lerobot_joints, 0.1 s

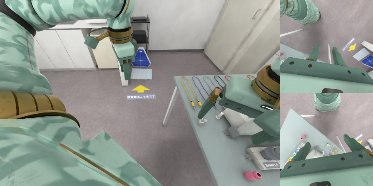R joints 125 23 -97 117 146 -99 114, 344 -48 330, 0 0 -100, -12 99 0, 110. L joints 135 70 -108 130 151 -118 68, 338 295 331, 1 0 -100, 50 87 0, 42. Torso joints 362. Base. Head 39 48. Camera 119 49 577, 52 42 -74, 63 -78 0
{"right_j1.pos": 125.1, "right_j2.pos": 22.8, "right_j3.pos": -97.3, "right_j4.pos": 116.7, "right_j5.pos": 146.4, "right_j6.pos": -98.8, "right_j7.pos": 114.0, "right_grip.pos": 100, "left_j1.pos": 134.8, "left_j2.pos": 70.2, "left_j3.pos": -108.3, "left_j4.pos": 129.8, "left_j5.pos": 151.1, "left_j6.pos": -117.9, "left_j7.pos": 68.3, "left_grip.pos": 38, "t1.pos": 361.8, "forward.pos": 0.0, "left.pos": 0.0, "turn_left.pos": 0.0, "pan.pos": 38.8, "tilt.pos": 48.0}

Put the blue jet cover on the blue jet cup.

{"right_j1.pos": 125.1, "right_j2.pos": 22.8, "right_j3.pos": -97.3, "right_j4.pos": 116.7, "right_j5.pos": 146.4, "right_j6.pos": -98.8, "right_j7.pos": 113.9, "right_grip.pos": 100, "left_j1.pos": 134.7, "left_j2.pos": 70.1, "left_j3.pos": -108.3, "left_j4.pos": 129.7, "left_j5.pos": 151.1, "left_j6.pos": -117.8, "left_j7.pos": 68.3, "left_grip.pos": 38, "t1.pos": 361.8, "forward.pos": 20.1, "left.pos": 4.9, "turn_left.pos": -0.3, "pan.pos": 38.8, "tilt.pos": 48.0}
